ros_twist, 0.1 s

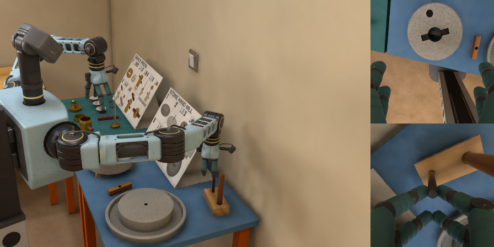R 597 -245 120, 0 0 -100, -72 -69 0, 7, tips 19 -11 130, 19 12 131, -19 7 128, -19 -7 128. L 368 184 319, 0 0 -100, 0 -100 0, 112, tips 19 66 131, 19 -66 131, -19 -66 131, -19 66 131. Base. Camera -348 -1256 1015, 56 70 -45, 79 -61 3

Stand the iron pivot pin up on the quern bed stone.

right_twist: {linear: {x: -0.105, y: 0.020, z: 0.067}, angular: {x: 0.00, y: 0.00, z: 0.00}}
right_gripper: {position: 0.000}
right_thumb: {thumb_x: 0.000, thumb_y: 0.014, thumb_z: -0.010}
right_index: {index_x: 0.000, index_y: -0.011, index_z: -0.010}
right_middle: {middle_x: 0.000, middle_y: -0.020, middle_z: -0.010}
right_ring: {ring_x: 0.000, ring_y: 0.020, ring_z: -0.010}
left_twist: {linear: {x: 0.000, y: 0.000, z: 0.000}, angular: {x: 0.00, y: 0.00, z: 0.00}}
left_gripper: {position: 0.112}
left_thumb: {thumb_x: 0.000, thumb_y: 0.000, thumb_z: 0.000}
left_index: {index_x: 0.000, index_y: 0.000, index_z: 0.000}
left_middle: {middle_x: 0.000, middle_y: 0.000, middle_z: 0.000}
left_ring: {ring_x: 0.000, ring_y: 0.000, ring_z: 0.000}
cmd_vel: {linear: {x: 0.000, y: 0.000}, angular: {z: 0.00}}
